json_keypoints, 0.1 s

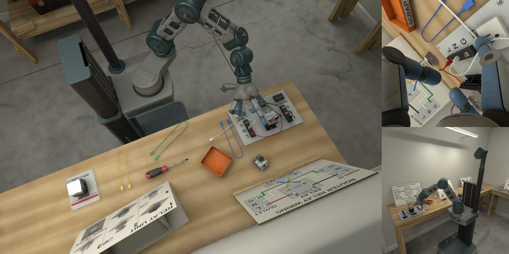R 415 -372 954, -12 -69 -71, 99 0 -16, 24, tips 0 -22 128, 81 0 163, 0 22 128, -124 0 138. Base. Camera 78 -739 1996, 8 38 -92, 93 -37 -7
{"arm": {"points": [429.3, -289.4, 1040.2, 393.4, -372.1, 957.9, 437.3, -372.2, 950.9], "thumb": [0.0, -21.5, 127.8], "index": [81.0, 0.0, 162.9], "middle": [0.0, 21.9, 127.8], "ring": [-124.1, 0.0, 137.8]}, "base": [0.0, 0.0, 0.000]}

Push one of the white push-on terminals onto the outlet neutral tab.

{"arm": {"points": [419.5, -275.1, 1086.0, 389.4, -340.9, 988.6, 423.9, -344.9, 986.9], "thumb": [0.0, -15.8, 122.1], "index": [117.4, 0.0, 143.9], "middle": [0.0, 12.0, 119.2], "ring": [-119.1, 0.0, 142.3]}, "base": [0.0, 0.0, 0.003]}
